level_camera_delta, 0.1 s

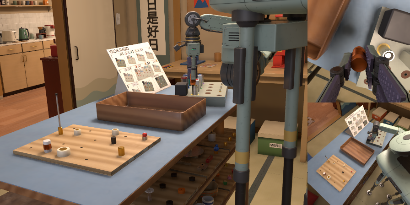R 165 283 1554, -1 100 0, -2 0 100, 22. Base. Camera 439, -1 25 97, 100 4 0

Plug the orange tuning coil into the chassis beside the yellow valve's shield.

R537504539500500499478 B500500500
